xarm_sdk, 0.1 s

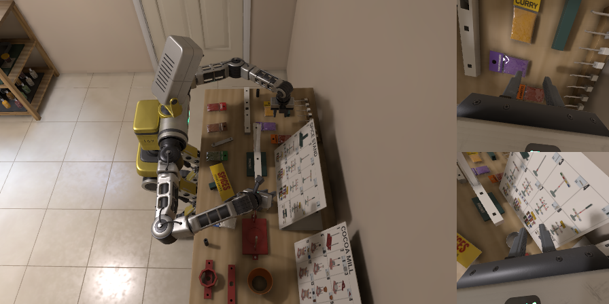R 445 -353 217, 55 51 -66, 83 -44 34, 26. L 553 146 100, 1 11 -99, 100 -5 0, 44. Base. Camera 310 -916 1402, -2 54 -84, 100 -2 -4
right.set_servo_cartesian([445.3, -353.2, 217.0, 152.4, -42.1, 81.1])
right.set_gripper_position(202)
left.set_servo_cartesian([552.7, 145.9, 99.5, 180.0, -6.2, 87.1])
left.set_gripper_position(337)
base.move(0.0, 0.0, 0.0)

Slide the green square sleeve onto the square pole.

right.set_servo_cartesian([445.3, -353.1, 216.8, 152.4, -42.1, 81.1])
left.set_servo_cartesian([579.6, 185.5, 82.5, 179.6, -15.4, 87.2])
